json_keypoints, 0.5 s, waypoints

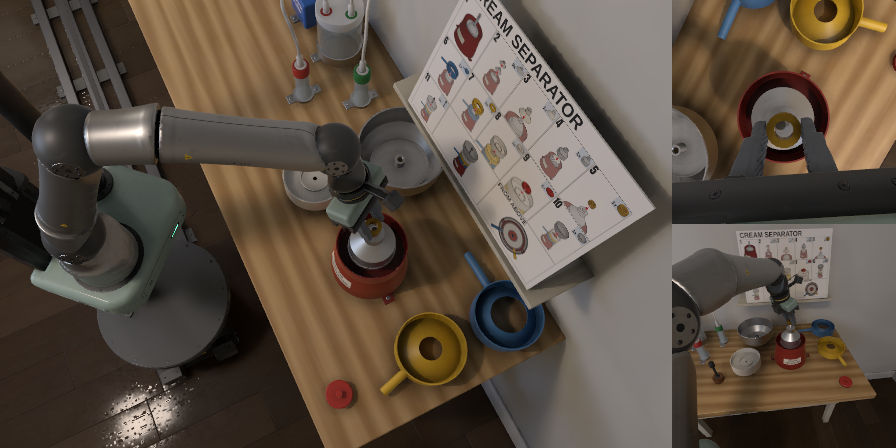R 597 164 1019, 33 -8 -94, -23 -97 0, 31. Base. Camera 647 -172 1934, -11 33 -94, 95 31 -1
{"arm": {"points": [557.3, 173.9, 1131.6, 602.8, 188.9, 1018.6, 591.1, 139.2, 1018.8]}, "base": [0.0, 0.0, 0.000]}

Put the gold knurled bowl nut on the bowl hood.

{"arm": {"points": [559.9, 178.2, 1127.3, 604.6, 188.0, 1014.6, 595.0, 148.0, 1014.7]}, "base": [-0.1, 0.2, 0.000]}
